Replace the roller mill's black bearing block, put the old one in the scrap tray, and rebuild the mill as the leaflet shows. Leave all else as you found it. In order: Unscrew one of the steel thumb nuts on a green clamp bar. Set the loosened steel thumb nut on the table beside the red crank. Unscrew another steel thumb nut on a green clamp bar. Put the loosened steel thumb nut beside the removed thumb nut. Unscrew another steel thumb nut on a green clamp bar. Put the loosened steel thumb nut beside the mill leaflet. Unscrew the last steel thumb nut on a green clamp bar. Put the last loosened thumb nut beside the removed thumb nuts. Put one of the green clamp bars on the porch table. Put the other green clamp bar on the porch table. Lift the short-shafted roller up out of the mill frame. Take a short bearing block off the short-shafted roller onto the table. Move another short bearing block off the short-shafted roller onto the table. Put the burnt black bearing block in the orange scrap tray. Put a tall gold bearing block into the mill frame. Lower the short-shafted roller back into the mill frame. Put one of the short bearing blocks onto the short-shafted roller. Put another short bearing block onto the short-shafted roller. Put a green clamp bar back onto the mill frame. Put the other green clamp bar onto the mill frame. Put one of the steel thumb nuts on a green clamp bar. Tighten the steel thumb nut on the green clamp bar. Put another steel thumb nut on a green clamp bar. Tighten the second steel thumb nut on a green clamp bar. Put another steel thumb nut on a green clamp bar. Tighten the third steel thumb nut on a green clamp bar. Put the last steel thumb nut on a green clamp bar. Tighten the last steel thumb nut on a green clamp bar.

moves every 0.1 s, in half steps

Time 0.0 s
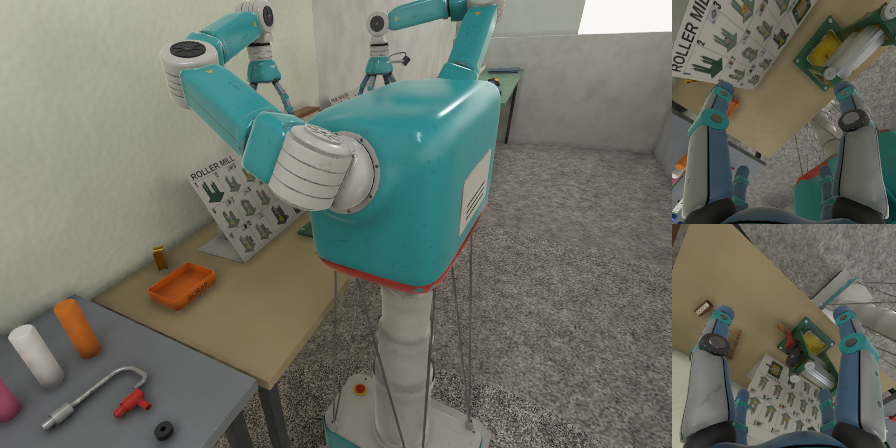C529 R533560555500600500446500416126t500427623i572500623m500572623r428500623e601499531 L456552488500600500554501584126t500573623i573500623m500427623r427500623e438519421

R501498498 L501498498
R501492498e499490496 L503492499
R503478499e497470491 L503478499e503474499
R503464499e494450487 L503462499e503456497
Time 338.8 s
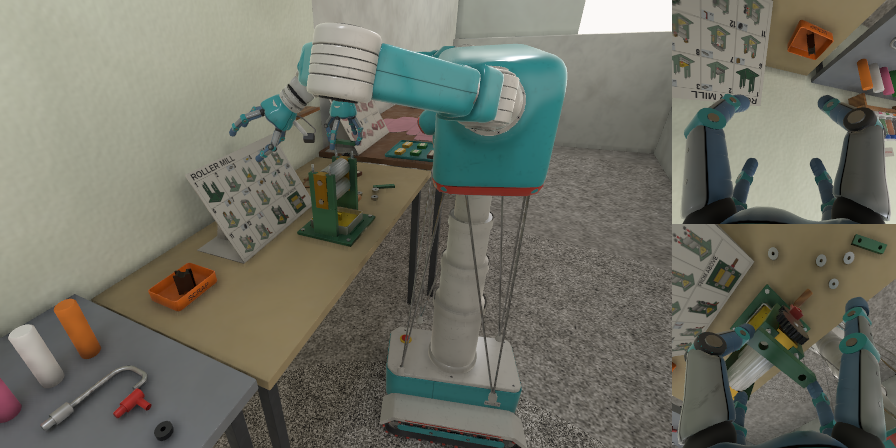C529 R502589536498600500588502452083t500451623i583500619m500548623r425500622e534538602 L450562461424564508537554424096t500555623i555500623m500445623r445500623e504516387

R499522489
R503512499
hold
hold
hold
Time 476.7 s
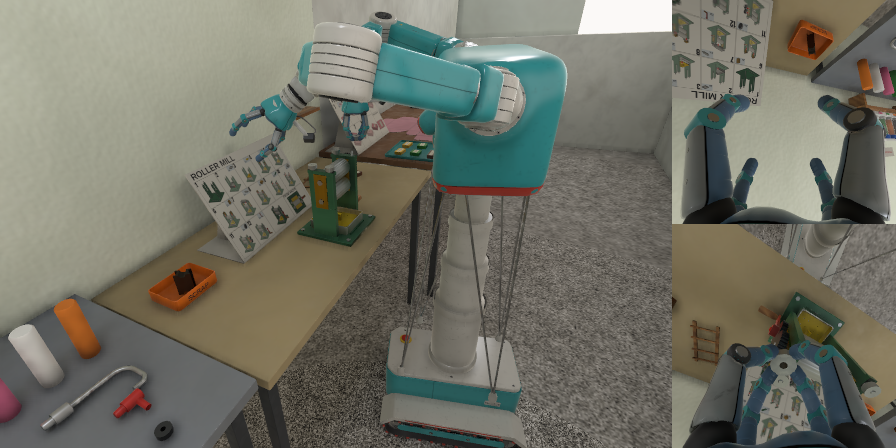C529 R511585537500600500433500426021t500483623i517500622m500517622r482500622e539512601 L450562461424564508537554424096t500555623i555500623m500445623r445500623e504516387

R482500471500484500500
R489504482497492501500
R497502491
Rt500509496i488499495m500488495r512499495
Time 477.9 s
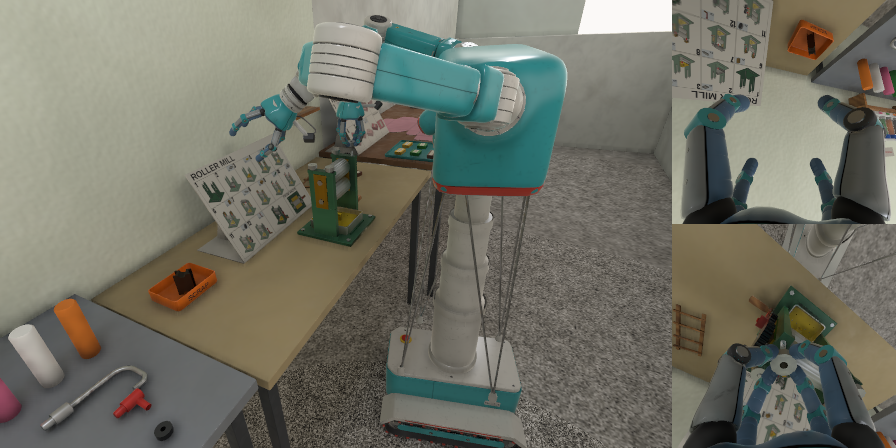C529 R508588532499600499440499420021t500483623i517500623m500517623r482500622e535514596 L450562461424564508537554424096t500555623i555500623m500445623r445500623e504516387

R502508501
R502508501
R502510501
R503510499
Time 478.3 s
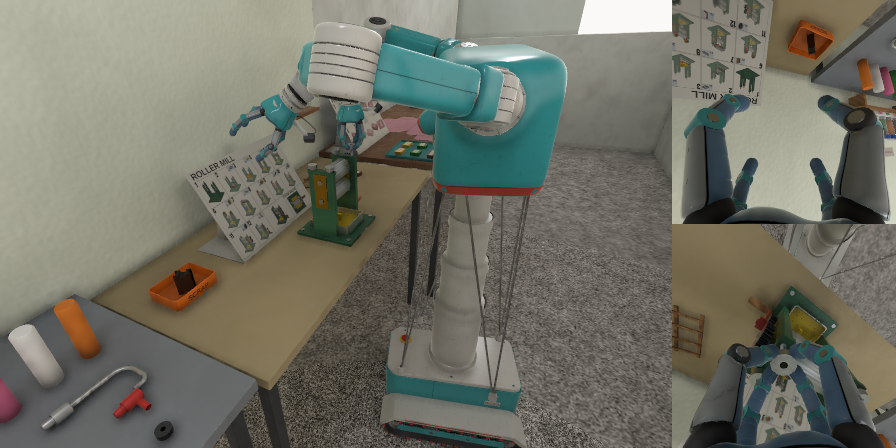C529 R508591532500600500439499420021t500483623i517500623m500517623r482500622e535516596 L450562461424564508537554424096t500555623i555500623m500445623r445500623e504516387

R503506499
R503502499
R502502501
R502502501
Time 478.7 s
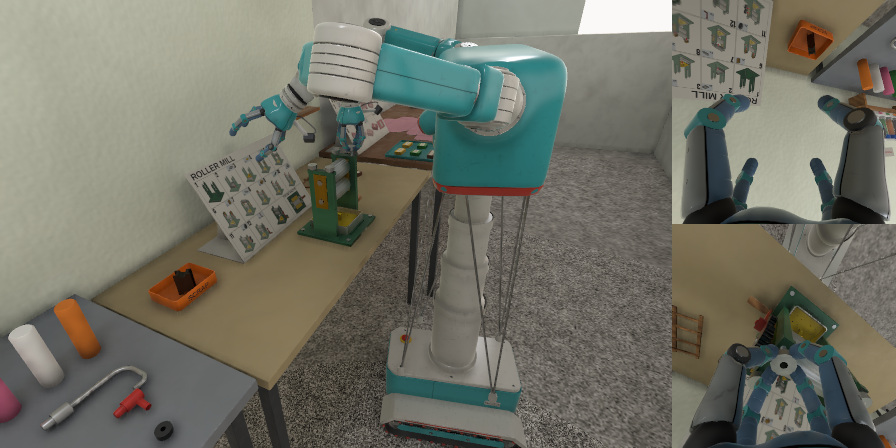C529 R508592532500600500439499420021t500483623i517500623m500517623r482500622e534517596 L450562461424564508537554424096t500555623i555500623m500445623r445500623e504516387

R502502501
R503502499
R503504499
R501508498
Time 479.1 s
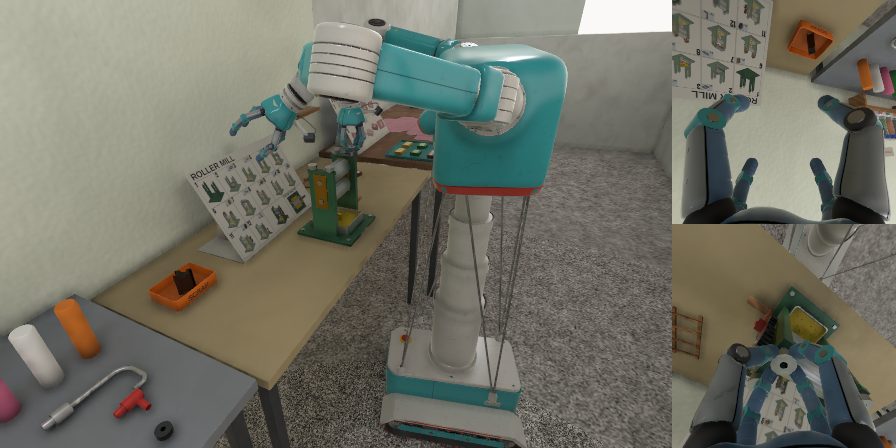C529 R508593532500600500439499420021t500483623i517500623m500517623r482500622e534517596 L450562461424564508537554424096t500555623i555500623m500445623r445500623e504516387

R501510498t500510494i486499493m500486493r514499493
R500508500t500509495i488499494m500488494r512499494
R501508498t500510494i486499493m500486493r513499493
R501508498t500509496i488499495m500488495r511499495
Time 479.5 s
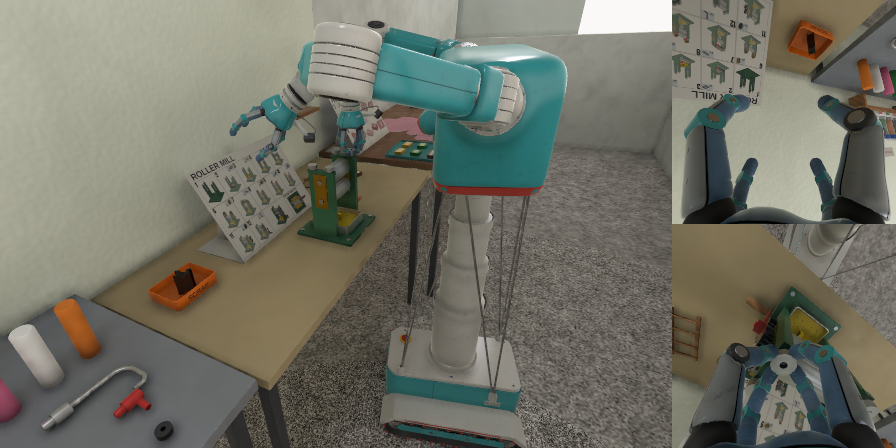C529 R508595532500600500439499420021t500483622i517500623m500517622r483500622e534518596 L450562461424564508537554424096t500555623i555500623m500445623r445500623e504516387

R501506498i487499494m500488494r512499494
R501498498t500511495i485499493m500486493r514499493
Rt500513494i483499492m500484492r516499492
Ri484499492r516499492
Ri484499492r516499492
Ri484499492r516499492
hold
Rt500513493i483499491r517499491
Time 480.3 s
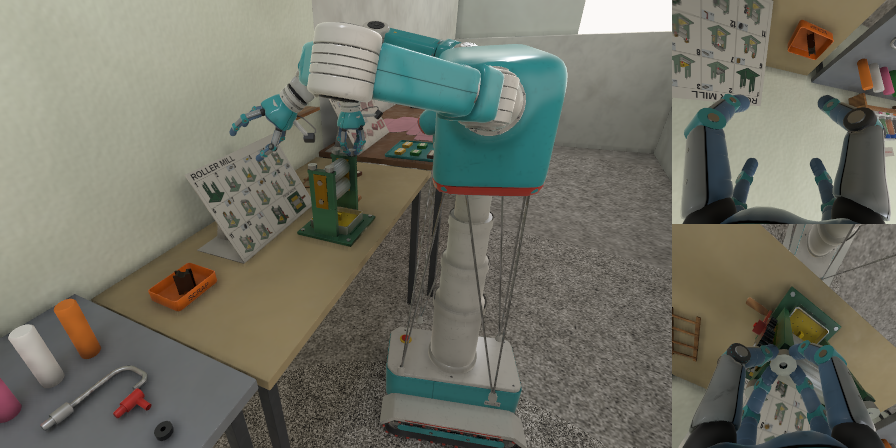C529 R508595532500600500439499420020t500483622i517500623m500517622r483500622e534519596 L450562461424564508537554424096t500555623i555500623m500445623r445500623e504516387

R501498498500526500500
R501498498500570500500i483499491m500483491r517499491
R501500498500600500500i483499491r517499491
R501500498500608500500i483499491r517499491e500488494
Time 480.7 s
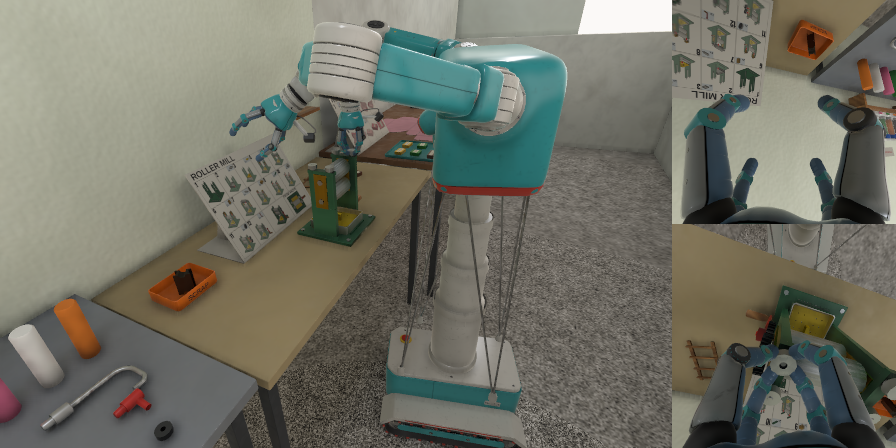C529 R508595532500600500412500453020t500483622i516500622m500517622r483500622e534518595 L450562461424564508537554424096t500555623i555500623m500445623r445500623e504516387

R501498498499608502500i483499491r517499491
R501498498499608502500i483499491r517499491
R501500498499608502500i483499491r517499491e502486494
R501500498499608502500i483499491r517499491
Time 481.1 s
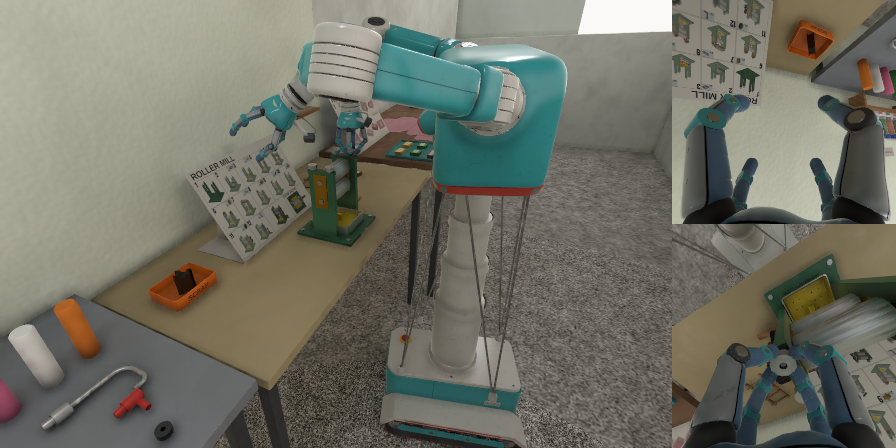C529 R508595532500600500405500531020t500483622i516500622m500517622r482500622e534515594 L450562461424564508537554424096t500555623i555500623m500445623r445500623e504516387

R501498498500608500500i483499491r517499491
R501500498498608499500i483498491r517499491e501484492
R503500499497608501500i483498492r517499491
R503500499499608502500i484498492r518498491
